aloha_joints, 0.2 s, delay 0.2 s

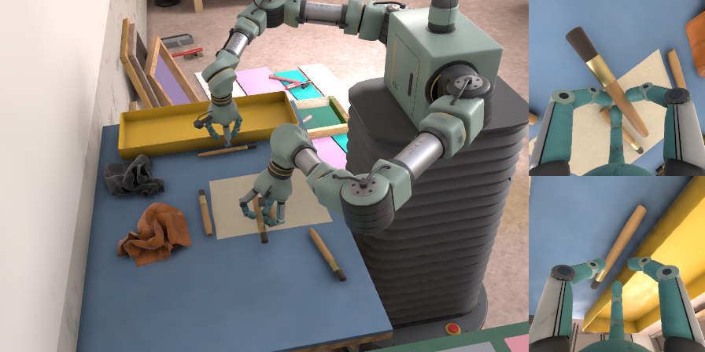R joints 100 25 -117 83 -112 93 -64, 562 -194 54, 0 -19 -98, 5 -98 19, 38, tips 0 -27 147, 24 14 147, -24 14 147. L joints 80 40 -91 116 -150 99 48, 514 166 38, 34 0 -94, 94 -1 34, 18, tips 0 22 133, 12 -8 131, -13 -8 131. Torso joints 311. Base. Camera 619 1151 961, -10 -78 -62, -98 16 -5
[1.399, 0.699, -1.590, 2.028, -2.623, 1.722, 0.834, 0.13, 0.000, 0.022, 0.133, 0.012, -0.008, 0.131, -0.013, -0.008, 0.131, 1.749, 0.431, -2.042, 1.455, -1.951, 1.621, -1.124, 0.27, 0.000, -0.027, 0.147, 0.024, 0.014, 0.147, -0.024, 0.014, 0.147, 0.311, 0.000, 0.000, 0.000]

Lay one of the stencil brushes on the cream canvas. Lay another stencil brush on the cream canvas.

[1.394, 0.598, -1.659, 2.162, -2.836, 1.815, 1.042, 0.02, 0.000, 0.018, 0.131, 0.011, -0.006, 0.130, -0.011, -0.006, 0.130, 1.738, 0.429, -2.043, 1.450, -1.956, 1.612, -1.120, 0.27, 0.000, -0.027, 0.147, 0.024, 0.014, 0.147, -0.024, 0.014, 0.147, 0.311, 0.000, 0.000, 0.000]
